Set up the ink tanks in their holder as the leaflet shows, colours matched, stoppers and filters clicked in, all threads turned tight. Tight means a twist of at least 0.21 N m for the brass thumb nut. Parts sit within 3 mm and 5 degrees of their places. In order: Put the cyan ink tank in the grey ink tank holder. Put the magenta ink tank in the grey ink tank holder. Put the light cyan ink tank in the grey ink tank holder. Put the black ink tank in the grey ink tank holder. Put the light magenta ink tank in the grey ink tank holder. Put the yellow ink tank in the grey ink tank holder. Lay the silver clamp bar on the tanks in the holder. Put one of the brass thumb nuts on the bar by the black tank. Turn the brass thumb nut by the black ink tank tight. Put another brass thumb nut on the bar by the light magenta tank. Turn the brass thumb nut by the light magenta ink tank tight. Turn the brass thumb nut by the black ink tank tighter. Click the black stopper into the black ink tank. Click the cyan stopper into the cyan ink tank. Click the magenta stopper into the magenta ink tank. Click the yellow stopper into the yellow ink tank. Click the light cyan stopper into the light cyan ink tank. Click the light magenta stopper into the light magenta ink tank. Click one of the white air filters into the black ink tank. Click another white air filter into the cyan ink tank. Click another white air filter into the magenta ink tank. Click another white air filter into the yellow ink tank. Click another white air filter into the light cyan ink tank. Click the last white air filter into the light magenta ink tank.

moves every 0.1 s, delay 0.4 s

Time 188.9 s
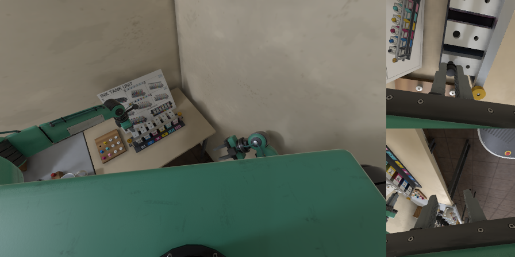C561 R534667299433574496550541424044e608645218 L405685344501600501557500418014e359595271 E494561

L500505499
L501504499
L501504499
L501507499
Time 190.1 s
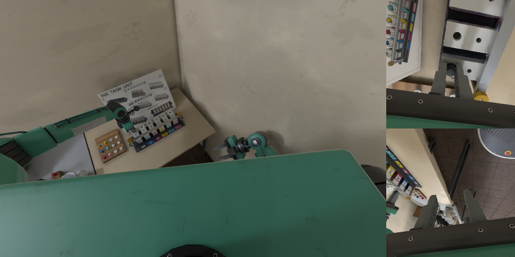C561 R534667300433574496550541424044e607646220 L405688344501600501557500418014e360597273 E494561

hold
L501499499
L501498499
L501497499500500500500
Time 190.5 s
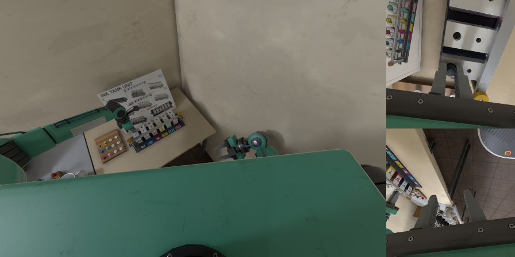C561 R534667300433574496550541424044e608645219 L405688344501600501557500418014e360597272 E494561

hold
hold
L501498499
hold
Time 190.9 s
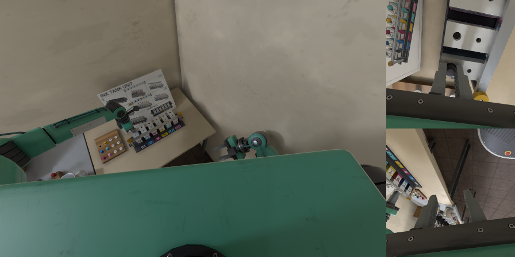C561 R534667299433574496550541424044e608645218 L405688343501600500557500418014e360597271 E494561

hold
hold
L501498499500500500512
hold
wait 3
